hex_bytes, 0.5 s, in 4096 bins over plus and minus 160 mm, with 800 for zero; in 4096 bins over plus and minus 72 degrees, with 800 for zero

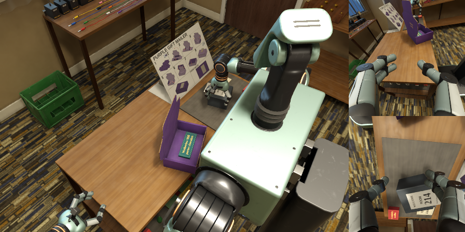R 220 1064 996, 0 100 0, -84 0 54, 77, tips 0 -48 145, 12 46 146, -12 46 146. L -280 973 412, 44 41 80, 79 24 -56, 44, tips 0 31 145, 12 -30 147, -12 -30 147. Base. Camera 2010, 0 77 64, 100 0 0

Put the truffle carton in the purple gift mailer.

28375A7F48008028DA637800800800800800800800800800803800804800800800A4E800800800800800800800800800800800800
